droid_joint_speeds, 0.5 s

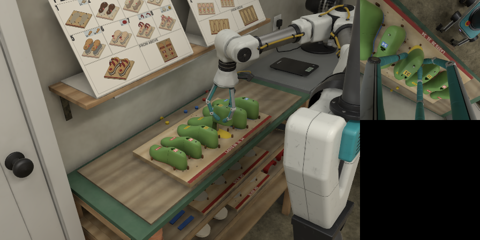R joints 111 66 -109 130 90 -81 -37, 488 -277 116, 6 0 -100, -17 98 -1, 35, tips 0 -44 199, 9 8 198, -14 8 198. Torso joints 317. Base. Camera -147 606 785, 59 -61 -53, -74 -67 -5

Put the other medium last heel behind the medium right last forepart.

[-0.02, -0.01, -0.03, -0.02, -0.04, 0.04, -0.01, 0.89, 0.000, 0.000, 0.000, 0.000, 0.000, 0.000, 0.000, 0.000, 0.000, 0.001, 0.000, 0.000, 0.000]
